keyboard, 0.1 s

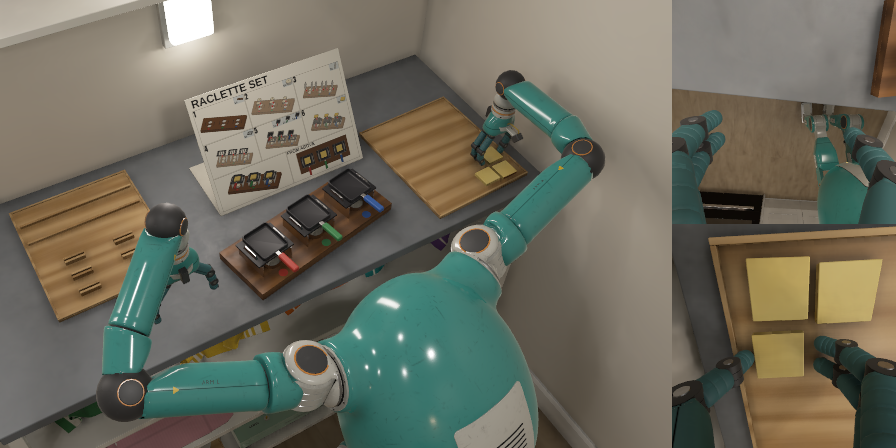R 474 1406 1455, -2 100 0, -83 -1 -55, 57, tips 0 -38 145, 12 36 147, -12 36 147. L -254 1263 862, 2 100 -1, 82 -1 57, 115, tips 0 67 145, 12 -66 146, -12 -65 146. Base. Camera 1431, 3 76 65, 100 -4 0

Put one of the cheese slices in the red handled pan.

R> x3 thumb 0 4 0 index 0 -4 0 middle 0 -5 0
